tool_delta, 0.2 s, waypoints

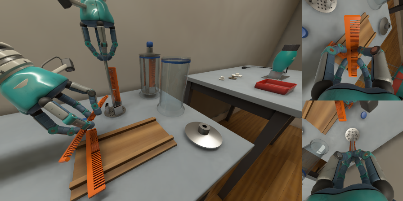R -143 26 336, -1 100 0, -50 0 87, 4, tips 0 -7 123, 8 0 123, 0 10 123, -9 0 122. L -140 144 179, 57 81 16, 64 -56 53, 33, tips 0 23 122, 24 0 122, 0 -24 122, -23 0 122. Base. Head -18 28. Camera 231, 0 47 88, 100 0 0

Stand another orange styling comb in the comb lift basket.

R499499503501500499496t499516489i478502485m498475482r523502484 L525499475480495523485t500483491i474500486m500526486r525500486 B500500500
